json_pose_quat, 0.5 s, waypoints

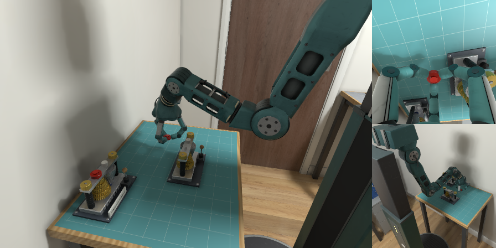R 473 -114 61, 1 0 -100, -76 65 0, 23, tips 0 -20 135, 17 10 136, -16 10 135. Base. Camera 290 498 461, 16 -87 -47, -98 -20 3
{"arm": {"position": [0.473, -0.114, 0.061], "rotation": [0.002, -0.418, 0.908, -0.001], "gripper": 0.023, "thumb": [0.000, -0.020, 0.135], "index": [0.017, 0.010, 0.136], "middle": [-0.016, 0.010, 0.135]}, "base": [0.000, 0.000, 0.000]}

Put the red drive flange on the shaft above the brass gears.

{"arm": {"position": [0.410, -0.051, 0.106], "rotation": [0.000, -0.262, 0.965, -0.001], "gripper": 0.008, "thumb": [0.000, -0.014, 0.131], "index": [0.006, 0.003, 0.128], "middle": [-0.006, 0.003, 0.128]}}
